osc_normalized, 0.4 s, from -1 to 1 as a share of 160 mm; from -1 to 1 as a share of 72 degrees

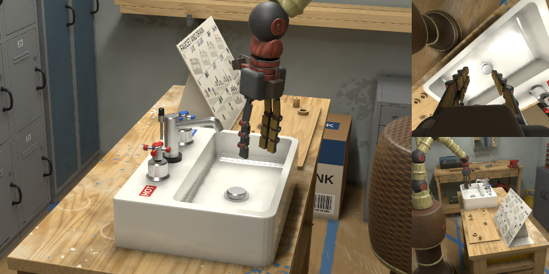R 297 460 1029, 6 0 -100, 20 98 1, 60. Base. Camera -469 1630 1606, 57 -73 -37, -79 -62 2

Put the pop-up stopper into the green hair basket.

[-0.152, -0.112, 0.351, 0.000, 0.000, 0.000, 0.09, 0.000, 0.000, 0.000]
